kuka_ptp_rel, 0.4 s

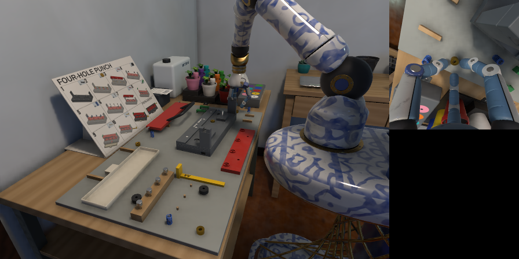R joints 17 47 -41 100 39 50 -75, 391 -345 51, -1 1 -100, 100 -1 -1, 25, tips 0 -21 146, 17 10 147, -17 10 147. Torso joints 521. Base. Camera 203 693 453, 32 -83 -45, -94 -35 -3

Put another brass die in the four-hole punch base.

PTP_REL {A1 0.27, A2 2.30, A3 0.44, A4 0.19, A5 2.55, A6 -1.59, A7 -1.77}
GRIP(25.2)
